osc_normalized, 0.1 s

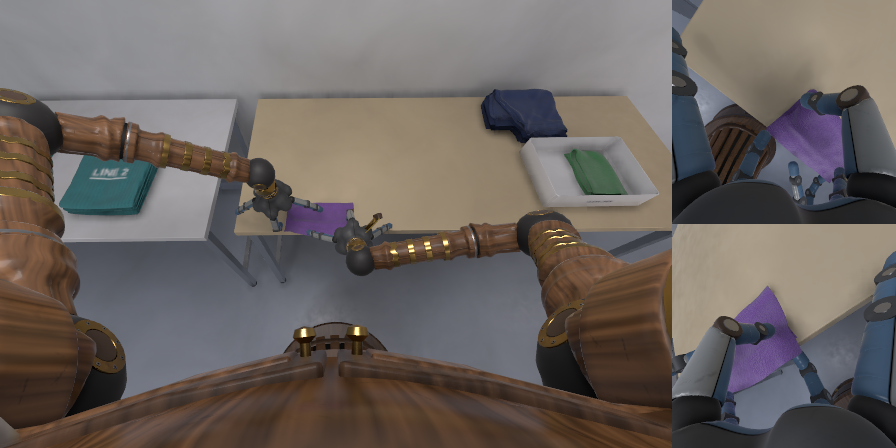R 546 -65 821, 70 4 -71, -71 -4 -70, 44, tips 0 -31 178, 144 0 159, 0 32 178, -145 0 158. L 598 184 859, 17 0 -99, 99 0 17, 70, tips 0 45 178, 145 0 158, 0 -45 178, -144 0 158. Base. Camera 101 -1 1701, 47 -2 -88, -3 -100 0

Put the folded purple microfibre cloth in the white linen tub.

[-0.001, 0.000, 0.015, 0.000, 0.000, 0.000, 0.66, 0.000, 0.009, 0.006, 0.000, 0.000, 0.000, 0.000, 0.000, 0.000, 0.000, 0.000, 0.000, -0.033, 0.044, 0.022, 0.005, -0.079, 0.000, 0.34, 0.000, 0.001, 0.006, 0.008, 0.000, -0.012, 0.000, -0.007, 0.009, -0.014, 0.000, -0.010, 0.000, 0.000, 0.000]
